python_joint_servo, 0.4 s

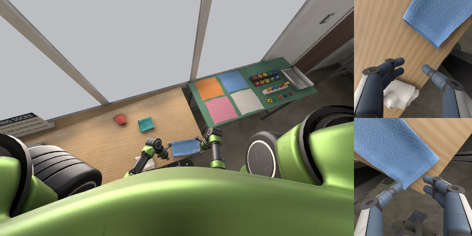R joints 12 -22 95 20 -107 26, 248 -213 862, 6 3 -100, 77 -64 2, 42, tips 0 -30 145, 12 29 147, -12 29 146. L joints -30 -25 102 32 -89 61, 221 85 879, 12 2 -99, -80 -59 -11, 36, tips 0 27 145, 12 -26 146, -12 -26 146. Torso joints 839. Base. Head -5 66. Camera 90 -5 1821, 41 -4 -91, -9 -100 0
right.servo_j([0.209, -0.378, 1.665, 0.354, -1.870, 0.459])
right.gripper.move(0.042)
right.move_thumb(0.000, -0.030, 0.145)
right.move_index(0.012, 0.029, 0.147)
right.move_middle(-0.012, 0.029, 0.146)
left.servo_j([-0.525, -0.440, 1.775, 0.554, -1.557, 1.066])
left.gripper.move(0.036)
left.move_thumb(0.000, 0.027, 0.145)
left.move_index(0.012, -0.026, 0.146)
left.move_middle(-0.012, -0.026, 0.146)
torso.move(0.839)
base.move(0.000, 0.000, 0.000)
head.move(-0.087, 1.150)

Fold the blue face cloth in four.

right.servo_j([0.292, -0.370, 1.646, 0.510, -1.811, 0.687])
left.servo_j([-0.144, -0.470, 1.813, 0.489, -1.652, 0.858])
left.move_index(0.012, -0.027, 0.146)
left.move_middle(-0.012, -0.027, 0.147)
head.move(-0.086, 1.150)
